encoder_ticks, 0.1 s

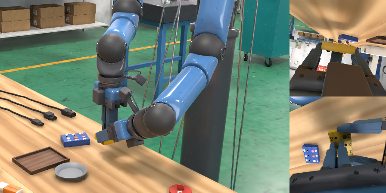R joints -48 31 58 0 -89 50, 440 182 78, 0 0 -100, 3 100 0, 8. L joints 26 11 67 53 -107 64, 441 205 69, -3 -86 -51, 100 -3 0, 74. Torso joints 770. Camera 1088 1144 579, -59 -74 -33, -79 61 5
1504,2403,2708,2048,1032,2613,8,2348,2175,2806,2647,831,2779,74,770

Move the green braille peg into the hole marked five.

1504,2404,2705,2049,1035,2613,19,2349,2176,2805,2650,828,2779,62,770
